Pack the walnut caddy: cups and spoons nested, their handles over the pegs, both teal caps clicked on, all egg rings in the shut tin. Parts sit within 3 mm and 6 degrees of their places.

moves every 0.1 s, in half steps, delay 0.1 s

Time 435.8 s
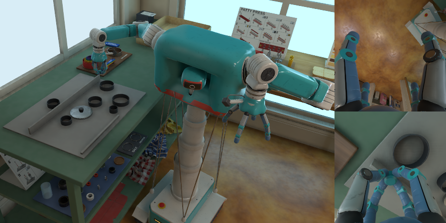C535 R419724654499600500461500408014t500487622i514500622m500514622r487500622e475677700 L576654453500600500415500553126t500573623i573500623m500427623r427500623e638632476

R515498605e567514506
R514498603e559514502
R514498603e550514499
R514500603e542500501
R513498605e531504498
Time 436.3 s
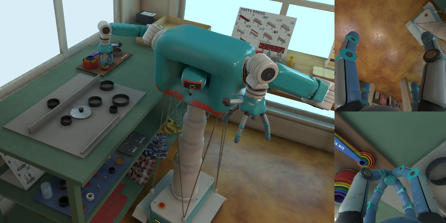C535 R423725682499600500461500408014t500487622i514500622m500514622r487500622e492681702 L576654453500600500415500553126t500573623i573500623m500427623r427500623e638632476

R512496603e523514495
R513500599501500502500
R511502593
R511508572
R506512544e499510496
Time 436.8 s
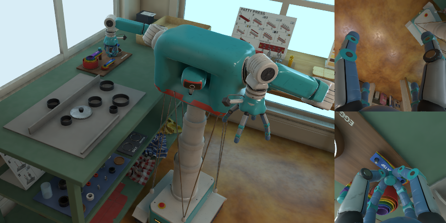C535 R427725710499600500461500408014t500487622i514500622m500514622r487500622e499681702 L576654453500600500415500553126t500573623i573500623m500427623r427500623e638631476

R502508520e498516494
hold
hold
hold
hold
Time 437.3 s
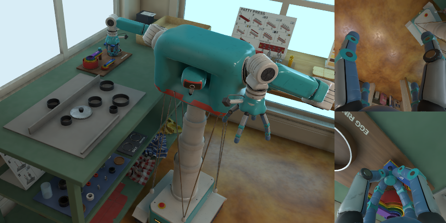C535 R428727716499600500461500408014t500487622i514500622m500514622r487500622e498682701 L576654453500600500415500553126t500573623i573500623m500427623r427500623e638631476

R500500500
R499500498
hold
Rm501471479
hold
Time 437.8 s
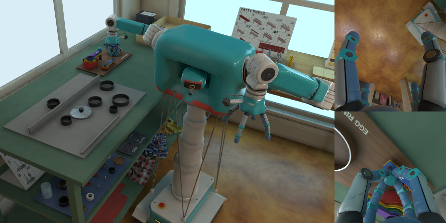C535 R428727716499600500461500408014t500487622i514500622m500514622r487500622e498682701 L576654453500600500415500553126t500573623i573500623m500427623r427500623e638631476

Ri471501479m501471479
Rm501471479
R501510502m501471479
R499524503502500499500m501471479
R499528503m501471479
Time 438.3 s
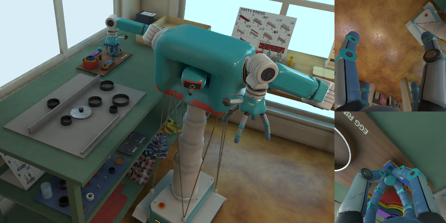C535 R427728716499600501461500408014t500487622i514500622m500514622r487500622e498683701 L576654453500600500415500553126t500573623i573500623m500427623r427500623e638631476

R500522500m501471479
R500510500m501471479r528501480
R500502500m501471479r528501480
Rm501471479r528501480
Ri471501479m501471479r528501480
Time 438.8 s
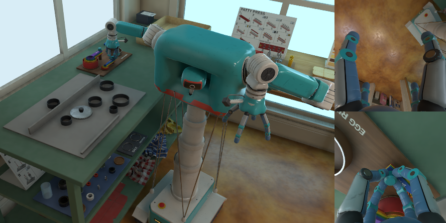C535 R427733716499600501461501408014t500487622i514500622m500514622r487500622e498685700 L576654453500600500415500553126t500573623i573500623m500427623r427500623e638631476

R500500500i471501479m502471479r528501480
R500506500i471501479m502471479r528501480
R501512502i471501479m502471479r528501480
R501514502m502471479r528501480
R501520502i471501480m502471480r528501480
R501518502i471501480m502471480r528501480
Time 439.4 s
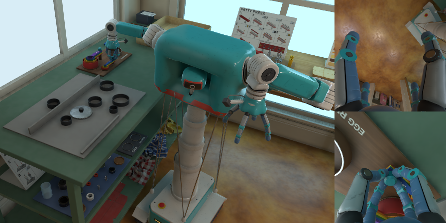C535 R427734716499600502461501408014t500487622i514500622m500514622r487500622e498685700 L576654453500600500415500553126t500573623i573500623m500427623r427500623e638631476

hold
R501518502
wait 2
R501512502
R501504502
R501498502
R501494502
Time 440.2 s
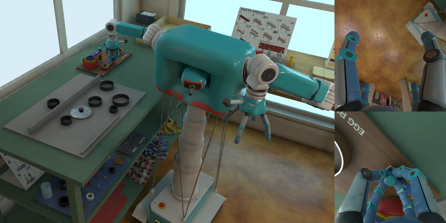C535 R427734716499600501461501408014t500487622i514500622m500514622r487500622e498685700 L576654453500600500415500553126t500573623i573500623m500427623r427500623e638631476

R501492502
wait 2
R501496502t500511494i484500491m500484491r516500491
R501498502t500499500i499500500m500499500r501500500
Rt500498500i501500500m500501500r499500500
Rt500497500i502500500m500502500r498500500
Rt500497499i503500499m500503499r497500499
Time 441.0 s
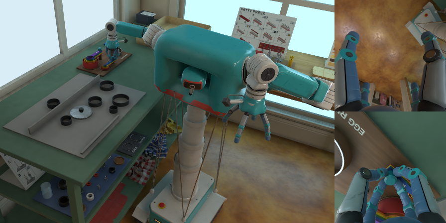C535 R427734716499600501461501408018t500484623i516500623m500516623r485500623e498685700 L576654453500600500415500553126t500573623i573500623m500427623r427500623e638631476

Rt500497500i503500500m500503500r497500500
Ri503500500m500503500r497500500
Ri502500500m500502500r498500500
Rt500498500r497500500
Ri501500500m500501500
Rt500498500
Rt500499501i501500501
Rt500499501
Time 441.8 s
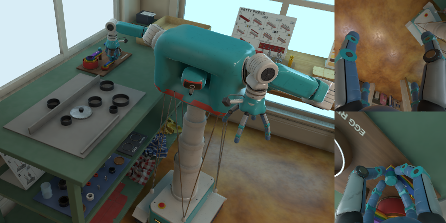C535 R427734716499600501461501408028t500479623i521500623m500520623r479500623e498685700 L576654453500600500415500553126t500573623i573500623m500427623r427500623e638631476

hold
R500496500t500495500i505500500m500505500r495500500
R499478498t500487500i513500500m500513501r487500501
R501458496
R505440475m500509500r491500500
R501432451500498500500
R479450433499492498500
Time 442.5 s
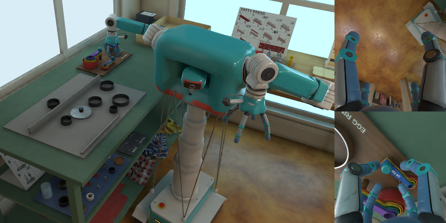C535 R428724712499600502461501408052t500466623i533500623m500532623r468500623e499682701 L576654453500600500415500553126t500573623i573500623m500427623r427500623e638631476

R458476421499486498500m500501500e454504500
R457492411499484498500e450516495
R467496404500484500500
R478498398500486500500
R481498397500488500500
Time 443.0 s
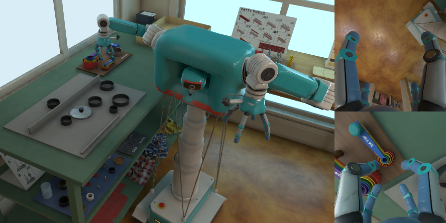C535 R419719688500600502473502404054t500466623i534500623m500533623r467500623e489682701 L576654453500600500415500553126t500573623i573500623m500427623r427500623e638632476

R484498398498488501500
R488498397498486501500e451498491
R495498394499486498500e448484494
R500498395499486498500e441490487
R500498397498486501500e439486486
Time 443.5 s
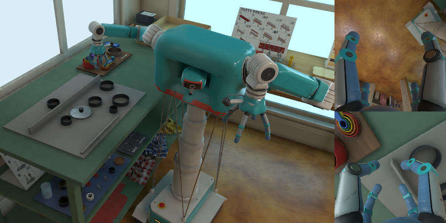C535 R416719659500600502485502401054t500466623i534500623m500533623r467500623e475682699 L576654453500600500415500553126t500573623i573500623m500427623r427500623e638631476

R505498398498486501500e434474484
R511498396499486498500
R513498397499486498500e426476471
R517498396498486501500e422462466
R522498398500486500500
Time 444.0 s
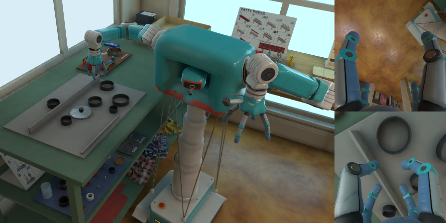C535 R418719630500600502499502400054t500466623i534500623m500533623r467500623e456677692 L575654453500600500415500553126t500573623i573500623m500427623r427500623e638631476

R526498399499486498500
R528498398497486499500
R531498402497486499500e426484427
R536496404498484501500e429488418
R536496411498486501500e437490415
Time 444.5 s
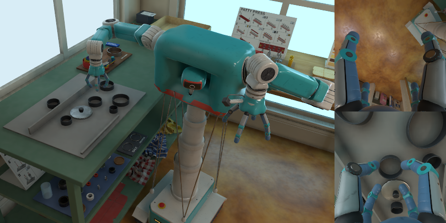C535 R426719602500600502512502401054t500466623i534500623m500533623r467500623e434669676 L576654453500600500415500553126t500573623i573500623m500427623r427500623e638631476

R536498417499486498500e445504415
R539498420499486498500e455530412
R544498416497484499500e462546403
R541496426498486501500e472544408
R532496443498488501500e482528426
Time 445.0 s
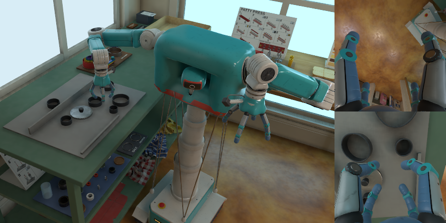C535 R437719579500600502526502403054t500466623i534500623m500533623r467500623e420673651 L575654453500600500415500553126t500573623i573500623m500427623r427500623e638631476

R521498468e490510461
hold
R502496499
hold
hold
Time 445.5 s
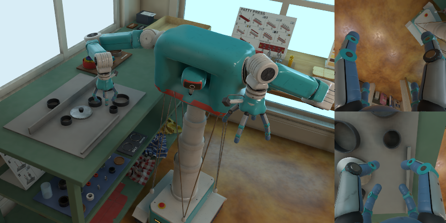C535 R440719573500600501530501404054t500466623i534500623m500533623r467500623e417676640 L576654453500600500415500553126t500573623i573500623m500427623r427500623e638631476

B495500500
B483500499
B472500497
B469500495
B478500495
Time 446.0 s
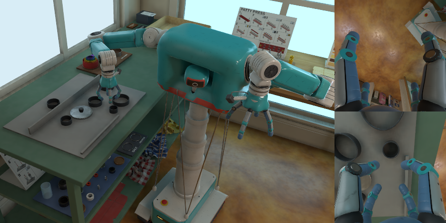C535 R445719581500600501530501405054t500466623i534500623m500533623r467500623e421676646 L581654461500600500415500553126t500573623i573500623m500427623r427500623e642631482

hold
hold
hold
hold
hold
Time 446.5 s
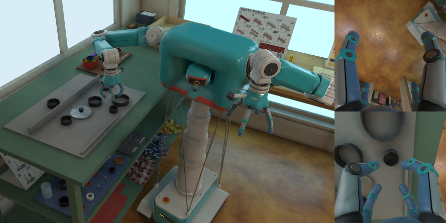C535 R447719584500600501529501404054t500466623i534500623m500533623r467500623e424676652 L581654463500600501416500554126t500573623i573500623m500427623r427500623e643632486

hold
hold
hold
hold
hold
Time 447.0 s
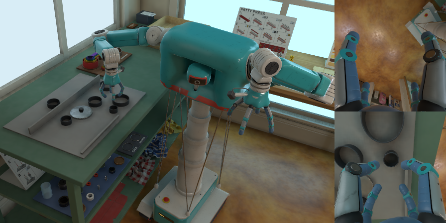C535 R447719585500600501529501404054t500466623i534500623m500533623r467500623e424676652 L581654464500600500416500554126t500573623i573500623m500427623r427500623e643631486

R501518502 B500500500
R503542501
R504558505498500501500
R504562505
R503552503
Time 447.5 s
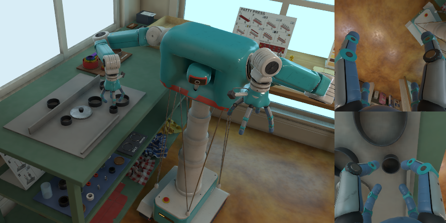C535 R447729585499600501529501404054t500466623i534500623m500533623r467500623e426680654 L581654464500600500416500554126t500573623i573500623m500427623r427500623e643631486

R503538501498500501500
R503528501
R503524501
R500514500
hold
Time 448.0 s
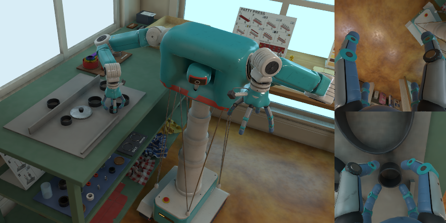C535 R448739585499600500529500404054t500466623i534500623m500533623r467500623e428685655 L581654464500600500416500554126t500573623i573500623m500427623r427500623e643631486

hold
hold
R501496502
hold
R501496502
hold
R501496502
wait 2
Rt500505500i495500500m500496500r504500500
Rm500495500r505500500
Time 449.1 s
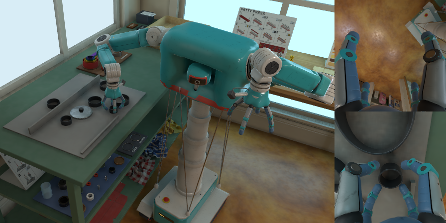C535 R448739586499600500529500404054t500466623i534500623m500533623r467500623e428685656 L581654464500600500416500554126t500573623i573500623m500427623r427500623e643631486

Rt500505500i494500500m500495500
Rt500505500i494500500m500495500r505500500
Rt500505500i494500500m500495500r505500500
Rt500505500i494500500m500495500
Rt500502499i496500499m500497499r503500499
Rt500506497i491500496m500491497r508500497
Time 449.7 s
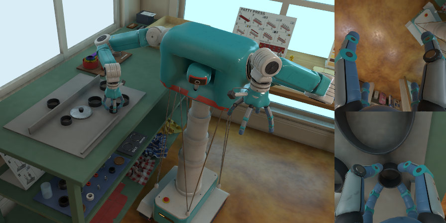C535 R448739586499600500529500404041t500473624i527500624m500527624r472500623e428685656 L581654464500600500416500554126t500573623i573500623m500427623r427500623e643631486

Rt500509496i486500494m500486494r513500495
Rt500510496i486500494r514500495
R503494501r513500495
R503478501
R499454503
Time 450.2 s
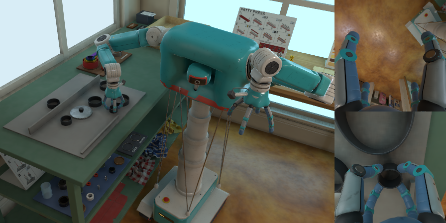C535 R448738586499600500529500404039t500474623i526500623m500526623r473500623e428685656 L581654464500600500416500554126t500573623i573500623m500427623r427500623e643631486

R499428509
R499410517
R496408533
R486418540e501426542
R456444512e500454521
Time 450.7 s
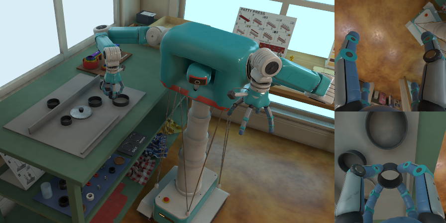C535 R446717591499600499529500404039t500474623i526500623m500526623r473500623e425672659 L581654464500600500416500554126t500573623i573500623m500427623r427500623e643631486

R423472476e494488489
R402490481e498492494
R398496510
R405496537
R408496548
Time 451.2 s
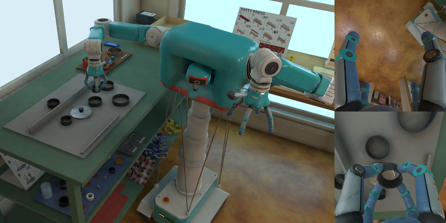C535 R424712591500600500529500404039t500474623i526500623m500526623r473500623e426664663 L581654464500600500416500554126t500573623i573500623m500427623r427500623e643631486

R411498556
R413498562
R422498571
R428496578e522482537
R435496584e522498535
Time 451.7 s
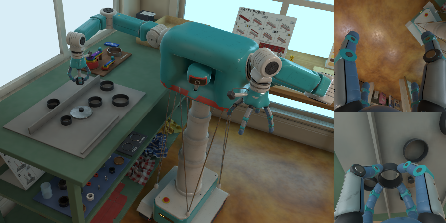C535 R400712608499600500529500404039t500474623i526500623m500526623r473500623e430654673 L581654464500600500416500554126t500573623i573500623m500427623r427500623e643632486

R440498589
R450498594
R458498598
R465498600
R470498602
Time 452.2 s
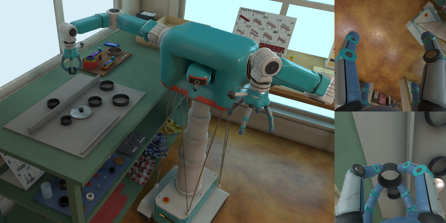C535 R385712633499600499529500404039t500474623i526500623m500526623r473500623e437658683 L581654464500600500416500554126t500573623i573500623m500427623r427500623e643632486

R479498604
R486498605500500500500
R492498606e534510533
R499500608e536502535
R507498605
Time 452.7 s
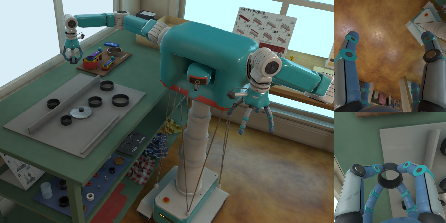C535 R381712662499600499529499404039t500474623i526500623m500526623r473500623e446663693 L581654464500600500416500554126t500573623i573500623m500427623r427500623e643631486

R513498605
R519498603
R525500603
R531498602
R536498600
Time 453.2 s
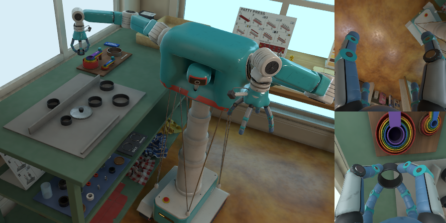C535 R386712691499600499529499404039t500474623i526500623m500526623r473500623e456664702 L581654464500600500416500554126t500573623i573500623m500427623r427500623e643632486

R542498598501500502500
R545498595e547518523
R551498593
R557498591
R562498587e550514518
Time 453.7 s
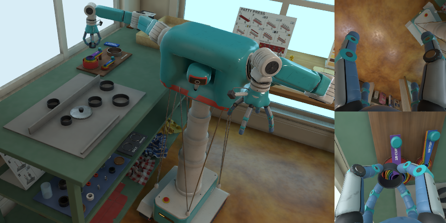C535 R398712718499600499529500404039t500474623i526500623m500526623r473500623e469667709 L581654464500600500416500554126t500573623i573500623m500427623r427500623e643631486

R566498582e551518515
R577502570
R586502558
R588504551e569520511
R577510551e556530503
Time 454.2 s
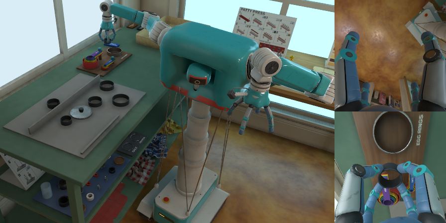C535 R419712737499600499529500404039t500474623i526500623m500526623r473500623e485669714 L581654464500600500416500554126t500573623i573500623m500427623r427500623e643632486

R541536554e518522498
R508560556
R493560538
R497548516
R499524503
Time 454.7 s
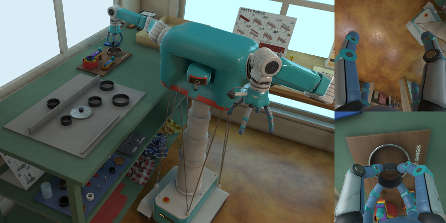C535 R426725750499600499529499404039t500474623i526500623m500526623r473500623e489675713 L581654464500600500416500554126t500573623i573500623m500427623r427500623e643632486

R500506500
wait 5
Rt500509497m499487495
Rm499487495
Rm499487495
Rm499487495
Ri487500495m499487495
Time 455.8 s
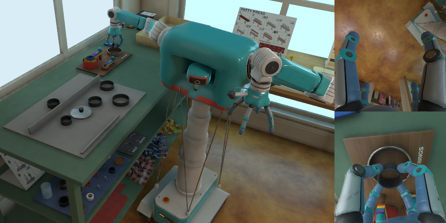C535 R426727750499600499529500404039t500474623i526500623m500526623r473500623e489677713 L581654464500600500416500554126t500573623i573500623m500427623r427500623e643631486

R499506498m499487495
R497516499502500499500m499487495
R497522499m499487495
R500522500m499487495
R500520500m499487495
R500520500m499487495
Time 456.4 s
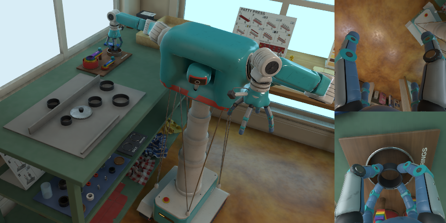C535 R426731749499600500529500404039t500474623i526500623m500526623r473500623e488679712 L581654464500600500416500554126t500573623i573500623m500427623r427500623e643631486

R500520500m498487495
R500518500m498487495
R500512500m498487495
Rm498487495
Rm498487495
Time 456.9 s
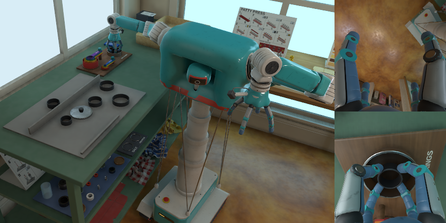C535 R426737749500600500529500404039t500474623i526500623m500526623r473500623e488681711 L581654464500600500416500554126t500573623i573500623m500427623r427500623e643631486

Rm498487495
Rm498487495
Rt500504499i493500498m499493498r507500498
Rt500501500i499500500m500499500r501500500
Rt500499500i501500500m500502500r498500500
Rt500497500i503500500m500503500r497500500
Rt500497500i503500500m500503500r497500500
hold
Rt500498500i503500500r499500500
hold
Rm500501500r499500500
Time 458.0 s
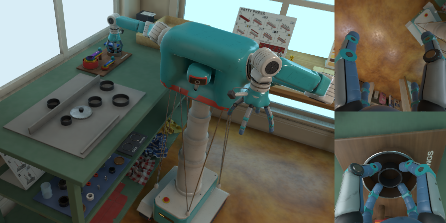C535 R426737749500600500529500404047t500470623i530500623m500530623r470500623e488681711 L581654464500600500416500554126t500573623i573500623m500427623r427500623e643631486

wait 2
R500478500t500492500i507500500m500508500r492500500
R500454500
R499428492
R498414480r497500500
R494416456
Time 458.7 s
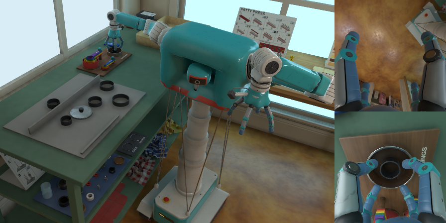C535 R425728749499600500529501404062t500462623i537500624m500537623r462500623e489677713 L581654464500600500416500554126t500573623i573500623m500427623r427500623e643631486

R491432432
R489460413
R485484402499500498500
R483496396
R483498396e484528490
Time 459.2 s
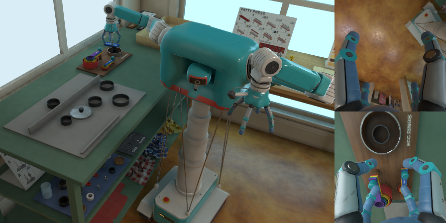C535 R423714729499600501529501404064t500461623i538500623m500539623r462500623e492675714 L581654464500600500416500554126t500573623i573500623m500427623r427500623e643631486

R485498395
R483498396
R483498396
R484498398
R484498398e462494493
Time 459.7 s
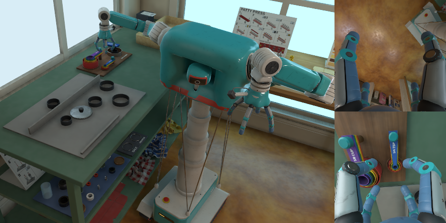C535 R418714700500600501529501404064t500461623i538500623m500539623r462500623e486681711 L581654464500600500416500554126t500573623i573500623m500427623r427500623e643631486

R483498396e453486492
R483498396e446478490
R483498396e444472489
R485498395
R484498398
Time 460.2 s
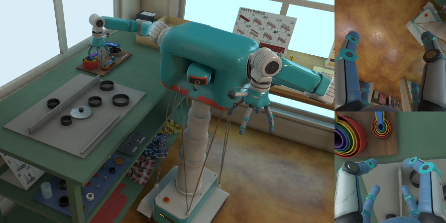C535 R413714671500600501529501404064t500461623i538500623m500539623r462500623e473677709 L581654464500600500416500554126t500573623i573500623m500427623r427500623e643631486

R484498398e429470470
R484498398e425460463
R484498398499500498500e425470455
R483496396
R484498398
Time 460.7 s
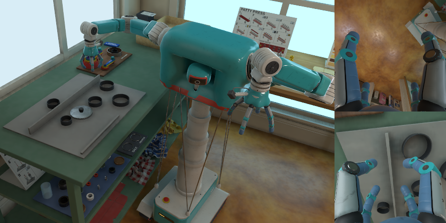C535 R409714643500600501529501404064t500461623i538500623m500539623r462500623e453670699 L581654464500600500416500554126t500573623i573500623m500427623r427500623e643631486

R483498396
R483498396e435472429
R484496398e439478421
R486496406
R486498416
